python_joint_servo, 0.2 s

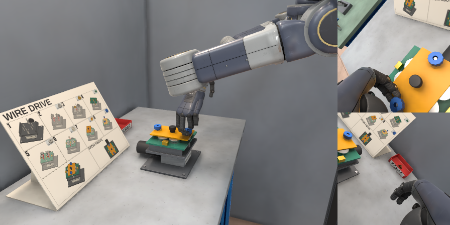R joints 78 92 -110 114 66 -36 27, 443 -272 193, 0 0 -100, 94 34 0, 70, tips 15 5 124, 24 89 125, 7 89 125, -10 40 66, -21 39 60. L joints 2 70 -92 83 61 -108 155, 421 0 139, -6 -21 -98, -26 -94 22, 21, tips 15 -29 124, 24 -64 125, 6 -65 125, -10 -40 64, -22 -39 57. Torso joints 680. Base. Camera 190 797 486, 34 -88 -33, -93 -35 0
right.servo_j([1.370, 1.603, -1.923, 1.990, 1.155, -0.630, 0.471])
right.gripper.move(0.070)
right.move_thumb(0.015, 0.005, 0.124)
right.move_index(0.024, 0.089, 0.125)
right.move_middle(0.007, 0.089, 0.125)
right.move_ring(-0.010, 0.040, 0.066)
right.move_little(-0.021, 0.039, 0.060)
left.servo_j([0.041, 1.229, -1.602, 1.450, 1.058, -1.888, 2.704])
left.gripper.move(0.021)
left.move_thumb(0.015, -0.029, 0.124)
left.move_index(0.024, -0.064, 0.125)
left.move_middle(0.006, -0.065, 0.125)
left.move_ring(-0.010, -0.040, 0.064)
left.move_little(-0.022, -0.039, 0.057)
torso.move(0.680)
base.move(0.000, 0.000, 0.000)

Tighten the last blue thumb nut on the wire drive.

right.servo_j([1.369, 1.602, -1.923, 1.991, 1.152, -0.631, 0.474])
left.servo_j([0.089, 1.265, -1.669, 1.539, 1.002, -1.795, 2.450])
left.gripper.move(0.005)
left.move_thumb(0.017, -0.051, 0.117)
left.move_index(0.022, -0.054, 0.122)
left.move_middle(0.005, -0.054, 0.121)
left.move_ring(-0.010, -0.040, 0.061)
left.move_little(-0.021, -0.039, 0.056)
